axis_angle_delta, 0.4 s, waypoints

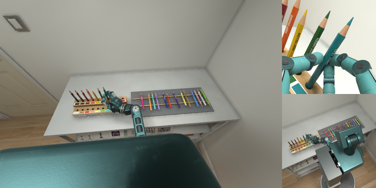R -157 551 132, -57 82 1, 82 57 -1, 8, tips 0 -19 151, 7 4 153, -7 4 153. Base. Head 85 52. Camera 37 75 717, 5 61 -79, 100 -9 0

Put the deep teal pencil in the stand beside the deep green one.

position: 0.0 0.0 -0.1; rotation: -0.17 -0.99 -0.02 1.0; gripper: 1.4; thumb: 0.0 -1.3 0.0; index: -0.1 0.0 -0.2; middle: 0.1 0.0 -0.2
base: 0.0 0.0 0.0
head: -0.1 0.0
